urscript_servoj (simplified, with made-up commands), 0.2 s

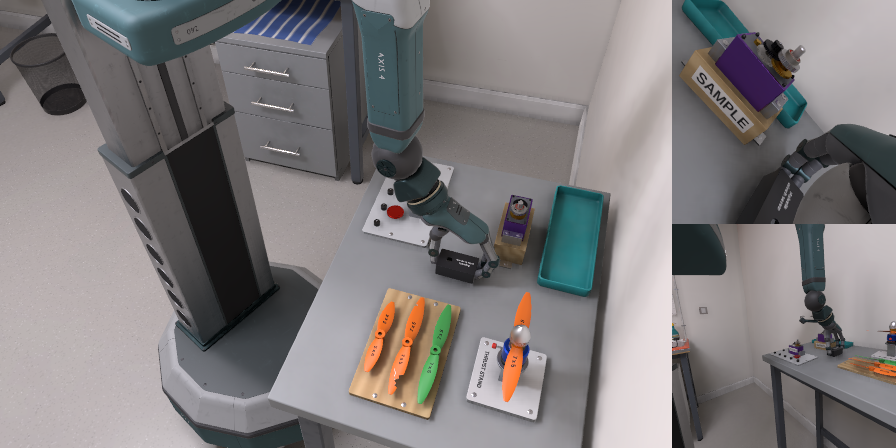R joints -13 75 102 -35 -11, 549 126 31, 4 -11 -99, 93 38 0, 59, tips 15 8 124, 24 82 125, 7 82 125. Torso joints 905. Base. Camera 869 -433 844, -49 45 -75, 72 69 -6
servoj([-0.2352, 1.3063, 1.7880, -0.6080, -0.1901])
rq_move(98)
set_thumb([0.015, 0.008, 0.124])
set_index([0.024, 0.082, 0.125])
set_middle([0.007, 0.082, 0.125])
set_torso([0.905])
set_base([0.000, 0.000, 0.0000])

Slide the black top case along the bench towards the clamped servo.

servoj([-0.2348, 1.3233, 1.7890, -0.6215, -0.1899])
rq_move(138)
set_thumb([0.017, 0.034, 0.121])
set_index([0.023, 0.068, 0.123])
set_middle([0.006, 0.068, 0.122])
set_base([0.000, 0.000, 0.0003])
